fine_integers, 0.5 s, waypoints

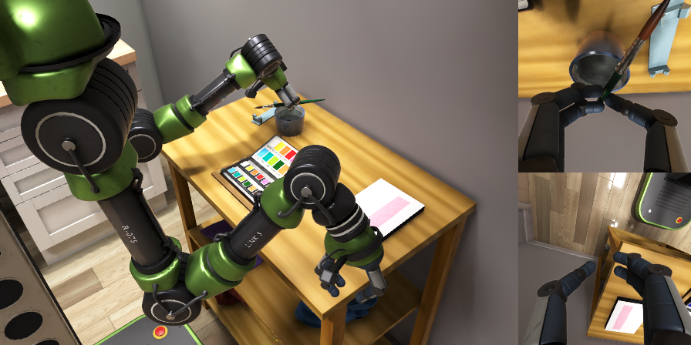R 344 -460 101, 1 0 -100, -34 94 0, 25, tips 0 -21 145, 12 21 147, -12 20 147. L 675 78 79, 46 -12 -88, 26 97 0, 0, tips 0 9 130, 12 -10 131, -12 -7 130. Base. Camera -32 -770 771, 43 63 -65, 79 -61 -6
34384,-46046,10148,-5479,30873,-4,2464,0,-2125,14550,1151,2059,14686,-1152,2039,14692,67510,7841,7871,3435,26313,-838,5,0,887,12968,1151,-982,13065,-1151,-673,12974,0,0,0

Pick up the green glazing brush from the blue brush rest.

34392,-46028,10152,-5479,30873,-4,2468,0,-2193,14540,1152,2047,14691,-1152,2052,14687,67518,7692,7435,3538,26296,-910,0,0,737,12899,1151,-664,12882,-1152,-712,12980,12,-7,-1
